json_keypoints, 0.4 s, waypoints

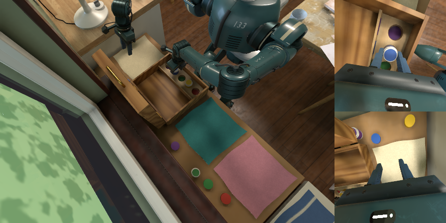R 470 -320 156, 25 0 -97, 2 -100 1, 46. L 322 -111 55, 2 -26 -97, -100 -8 0, 36. Base. Camera 635 324 829, -14 -33 -93, -77 63 -10
{"right": {"points": [439.6, -319.4, 272.0, 468.9, -286.5, 155.5, 470.1, -352.8, 156.0]}, "left": {"points": [319.8, -80.4, 170.5, 294.3, -113.3, 54.5, 350.1, -108.9, 54.5]}, "base": [0.0, 0.0, 0.000]}

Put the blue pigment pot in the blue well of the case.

{"left": {"points": [319.9, -80.4, 162.2, 299.2, -112.9, 46.3, 345.4, -109.2, 46.2]}, "base": [-0.1, -0.1, 0.000]}
